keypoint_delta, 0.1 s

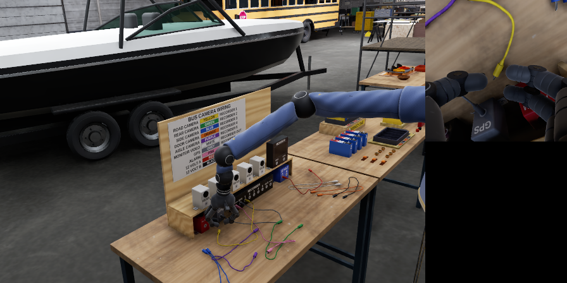R -8 950 1445, -10 99 12, -98 -7 -17, 22, tips 0 -23 159, 15 22 160, -15 21 160. Base. Camera 1012, -2 35 94, 100 5 0

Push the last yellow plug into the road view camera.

R492521498491500505500499508t500500500i500499500m500500500 B500500500
